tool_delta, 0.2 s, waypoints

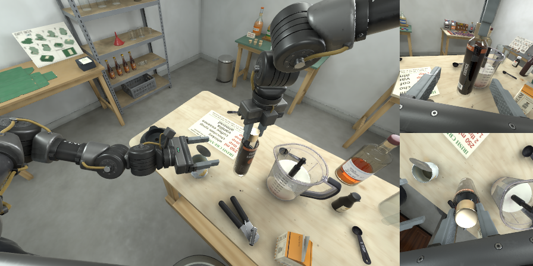R 162 396 346, -1 100 -1, 96 1 28, 34. L 32 460 329, 94 18 28, 29 0 -96, 87. Base. Head 5 49. Camera 692, 0 75 66, 100 0 0

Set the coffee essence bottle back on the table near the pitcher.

R504496508501500448493 L500500500 B500500500
